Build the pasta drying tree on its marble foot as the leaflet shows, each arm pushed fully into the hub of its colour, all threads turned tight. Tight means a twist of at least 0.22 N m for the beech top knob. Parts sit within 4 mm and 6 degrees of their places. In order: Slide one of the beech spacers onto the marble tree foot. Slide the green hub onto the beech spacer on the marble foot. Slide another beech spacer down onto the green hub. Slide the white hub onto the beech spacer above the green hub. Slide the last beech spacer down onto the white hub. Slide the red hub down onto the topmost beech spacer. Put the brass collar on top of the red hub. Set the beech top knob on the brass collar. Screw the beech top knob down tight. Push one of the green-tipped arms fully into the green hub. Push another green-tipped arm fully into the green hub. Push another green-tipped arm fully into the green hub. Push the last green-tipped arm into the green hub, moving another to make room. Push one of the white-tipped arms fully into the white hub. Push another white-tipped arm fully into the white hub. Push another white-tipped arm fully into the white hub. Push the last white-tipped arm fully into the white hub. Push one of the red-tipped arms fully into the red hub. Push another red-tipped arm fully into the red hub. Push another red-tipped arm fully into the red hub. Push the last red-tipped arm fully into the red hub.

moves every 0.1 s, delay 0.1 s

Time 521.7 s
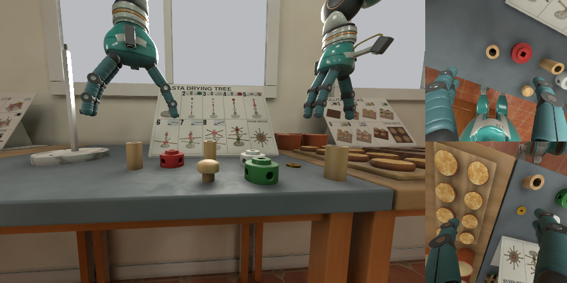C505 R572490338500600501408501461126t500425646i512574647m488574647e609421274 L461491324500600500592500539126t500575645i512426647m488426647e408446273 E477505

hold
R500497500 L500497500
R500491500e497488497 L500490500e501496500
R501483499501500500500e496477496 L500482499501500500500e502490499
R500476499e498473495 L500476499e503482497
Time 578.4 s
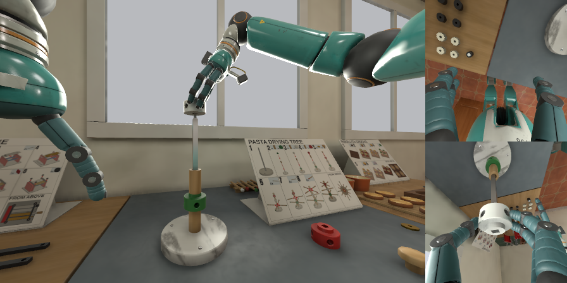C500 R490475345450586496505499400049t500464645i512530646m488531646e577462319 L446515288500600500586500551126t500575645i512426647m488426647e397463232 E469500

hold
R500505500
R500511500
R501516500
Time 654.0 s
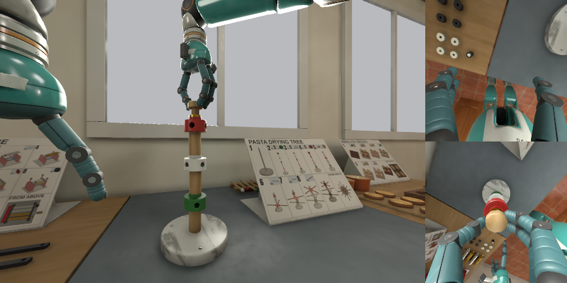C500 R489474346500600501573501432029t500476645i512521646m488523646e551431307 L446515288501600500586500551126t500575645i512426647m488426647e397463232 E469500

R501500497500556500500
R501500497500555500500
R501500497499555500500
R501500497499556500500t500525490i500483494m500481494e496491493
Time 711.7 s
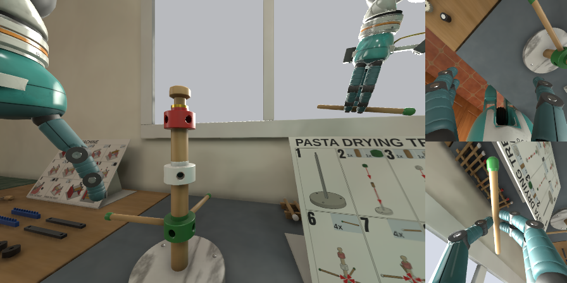C500 R588476339500595531432522430007t500488646i512512647m488512647e631452270 L446515288500600500586500551126t500575645i512426647m488426647e397463232 E469500

R456514466484486500500
R459526469483488502500
R461534472482489503500
R463538475482491504500
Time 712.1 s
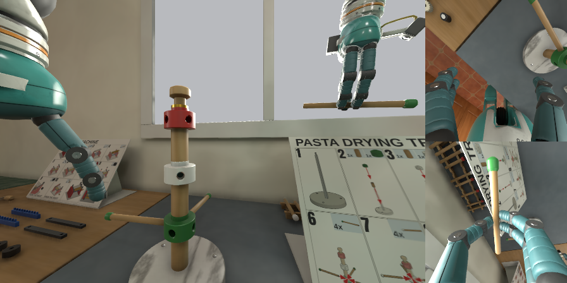C500 R568481324496599511449507414007t500488646i512512647m488512647e627452279 L446515288500600500586500551126t500575645i512426647m488426647e397463232 E469500

R464541478483493504500
R464544481483494504500
R464545484484494505500e484507524
R464545488486495505500e481508526
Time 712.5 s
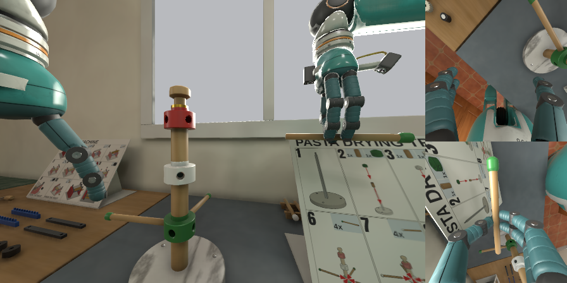C500 R552499314492598484460482410007t500488646i512512647m488512647e621454289 L446515288500600500586500551126t500575645i512426647m488426647e397463232 E469500

R463544491487495505500
R462544494488496504500
R460543498490497504500
R459542502492497504500
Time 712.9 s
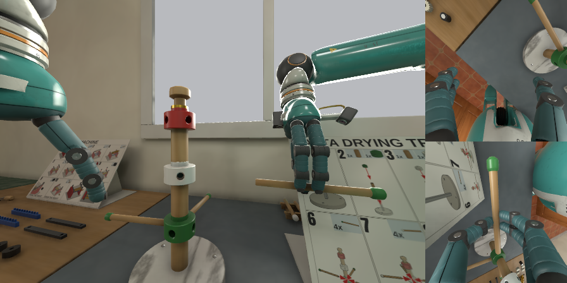C500 R535519309487592464469461413007t500488646i512512647m488512647e611460302 L446516288500600500586500551126t500575645i512426647m488426647e397463232 E469500

R459539505493497503500
R467530505496498502500
R477519505499499502500
R488509503
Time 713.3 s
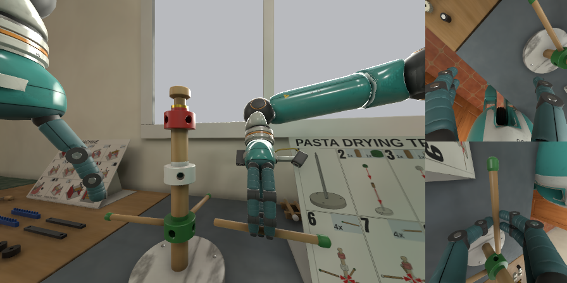C500 R518535311486587453475451417007t500488646i512512647m488512647e596471314 L446515288500600500586500551126t500575645i512426647m488426647e397463232 E469500

R495504501500500501500
R498501501
hold
R500500500
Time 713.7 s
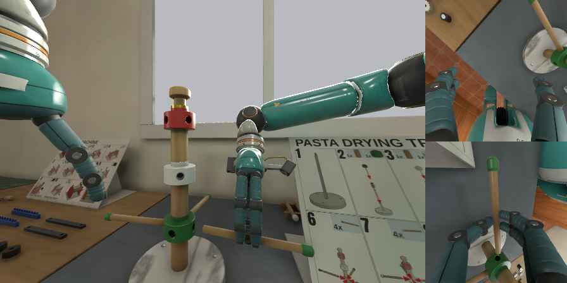C500 R514538312485587453476450417007t500488646i512512647m488512647e592473316 L446515288500600500586500551126t500575645i512426647m488426647e397463232 E469500

hold
hold
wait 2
R494500502500500499500
R489501504
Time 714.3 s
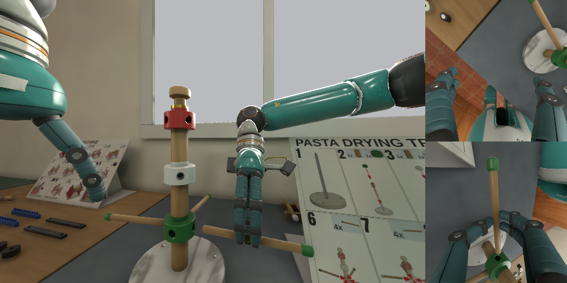C500 R514538312485587453476450417007t500488646i512512647m488512647e593473316 L446515288500600500586500551126t500575645i512426647m488426647e397463232 E469500

R489501504
R492500503e491498503
R495500502
R496500502
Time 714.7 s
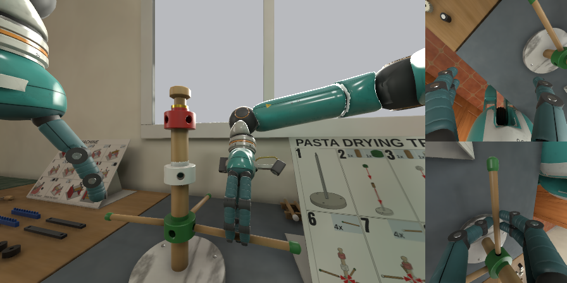C500 R510538313485587453475451417007t500488646i512512647m488512647e588473318 L446515288500600500586500551126t500575645i512426647m488426647e397463232 E469500

hold
hold
hold
hold
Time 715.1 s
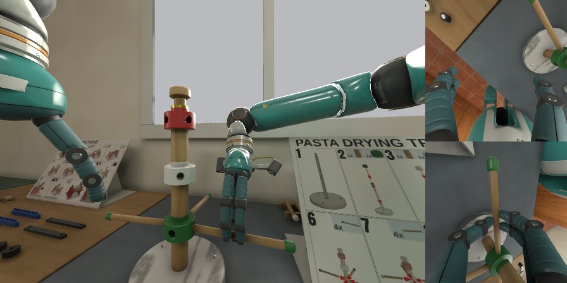C500 R509538314485587453475451417007t500488646i512512647m488512647e587473318 L446516288500600500586500551126t500575645i512426647m488426647e397463232 E469500

R495500501500499501500
R490501503500498502500
R490501504
R493501503501499501500
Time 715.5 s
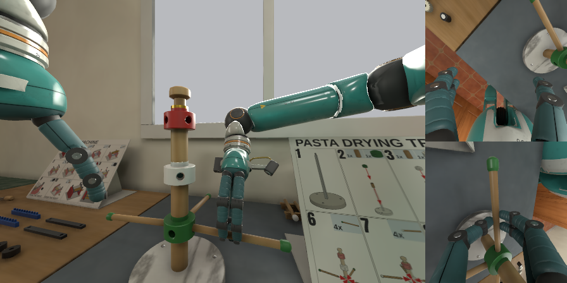C500 R507538314485587453477450416007t500488646i512512647m488512647e585474319 L446515288500600500586500551126t500575645i512426647m488426647e397463232 E469500

hold
R498500500500500501500
hold
R498500501
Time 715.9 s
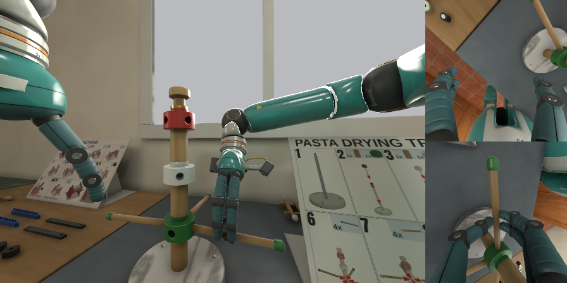C500 R506539315485587453479450416007t500488646i512512647m488512647e584475319 L446515288500600500586500551126t500575645i512426647m488426647e397463232 E469500

Rt500507497i500495498m500495498
Rt500502499i500498499m500498499
R499500500t500499500i500501500m500501500
Rt500498500i500502500m500502500
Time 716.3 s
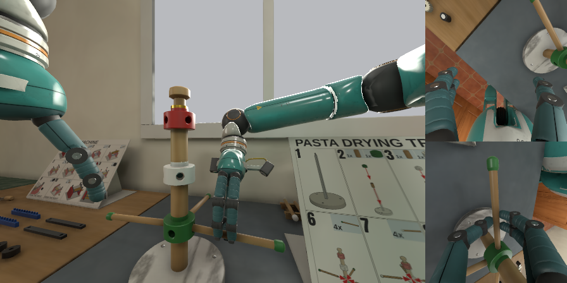C500 R506539315484587453479450416008t500487646i512513647m488513647e584475319 L446515288500600500586500551126t500575645i512426647m488426647e397463232 E469500

Rt500497500i500503500m500503500
Rt500496500i500504500m500504500
Rt500493500i500506500m500506500
hold
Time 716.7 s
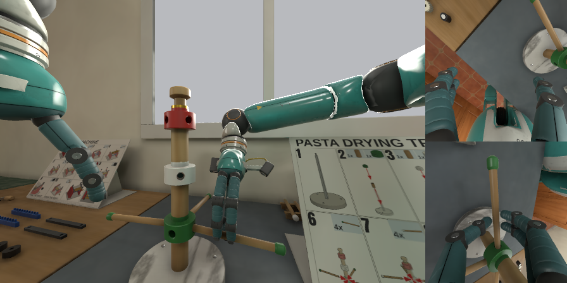C500 R505539315484587453479450416016t500483646i512516647m488516647e584475319 L446515288500600500586500551126t500575645i512426647m488426647e397463232 E469500

hold
R502495503 L492498495500500501500
R503490505 L483497490
R504484508 L473501484501500501500
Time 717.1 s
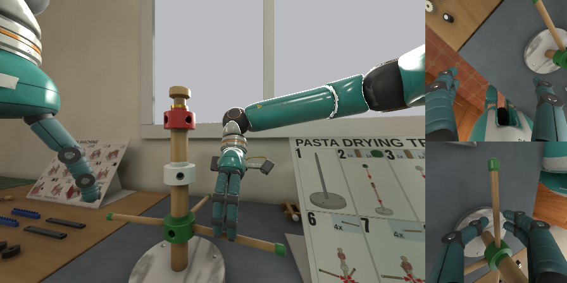C500 R506537316484587453479450416024t500478646i512520647m488520647e584474319 L444515286500600500586500551126t500575645i512426647m488426647e396463231 E469500

R506479510501500500500 L466506480
R510467515504501500500 L463506479
R514456519508503501500 L464503479
R518450520509504502500 L471500483499500499500
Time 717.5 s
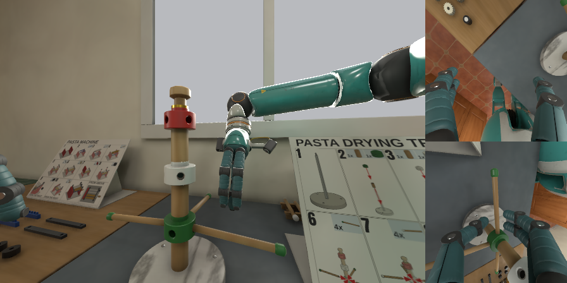C500 R510525321483589457478454414025t500478646i512520647m488520647e587470318 L429517278499600501586500551126t500575645i512426647m488426647e388464218 E469500

R521450517509505503500 L480498488
R525450515510508506500 L489498494499500499500
R529451512511509508500
R534455509510510508500
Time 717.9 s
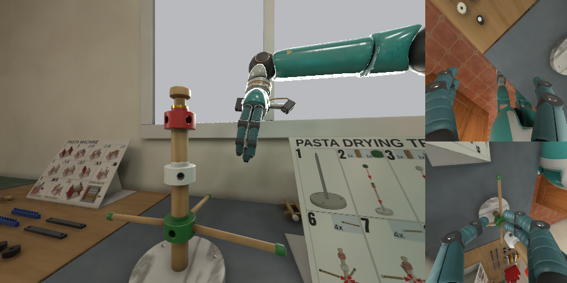C500 R520503329473592473471466410025t500478646i512520647m488520647e598460311 L421516273501600500586499551126t500575645i512426647m488426647e384465209 E469500

R538457507510512510500
R544464505509514511500 L500500500
R550470504507515510500
R554479504504516510500
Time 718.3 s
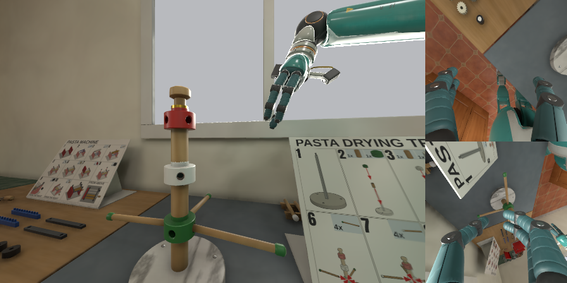C500 R537485332456589494458474413025t500478646i512520647m488520647e617454294 L421516273501600500586499551126t500575645i512426647m488426647e384465209 E469500

R555488504502516509500
R557496504501516507500e525501452
R558503505499516505500
R557509506496515504500
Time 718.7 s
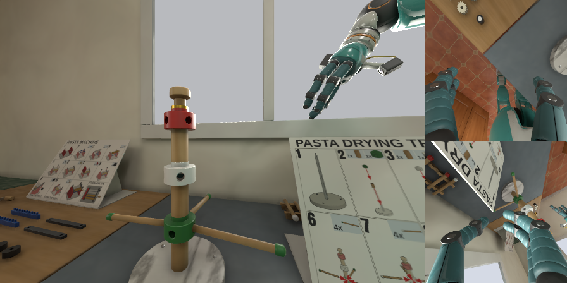C500 R562480334445583509442470424025t500478646i512520647m488520647e631453271 L421516273501600500586499551126t500575645i512426647m488426647e384465209 E469500

R556515507494514502500
R554518507494514500500
R553521507493514499500e503502487
R551525508493513498500e501502495
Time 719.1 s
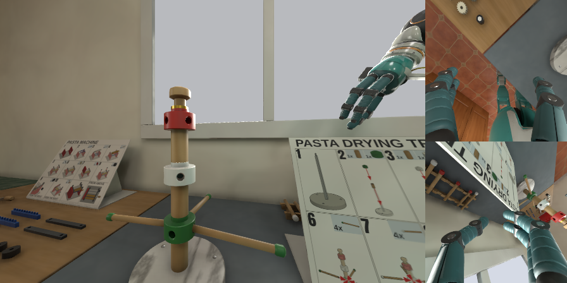C500 R587487337445582515428462442025t500478646i512520647m488520647e635453258 L421516274501600500586499551126t500575645i512426647m488426647e384465209 E469500

R549527510492513497500
R549528510492513496500
R547530510492513495500
R546532511491514493500
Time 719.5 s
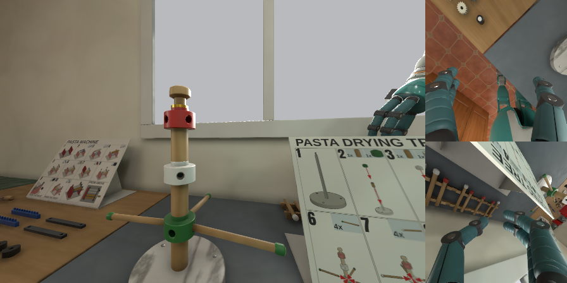C500 R609499341451586515417459462025t500478646i512520647m488520647e635453258 L421516273501600500586499551126t500575645i512426647m488426647e384464209 E469500

R545534511491514493500e497503519
R544535512491513492500e495505522
R543536512492513491500e494506526
R541539512492514491500
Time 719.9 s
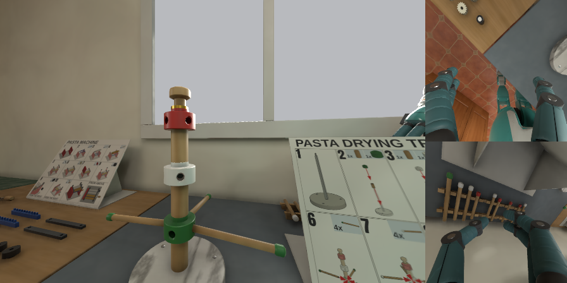C500 R627513345461591512409463483025t500478646i512520647m488520647e633454266 L421516274501600500586499551126t500575645i512426647m488426647e384465209 E469500

R539538513492515491500
R538541512492516490500
R535542512493516490500
R524534509495513492500
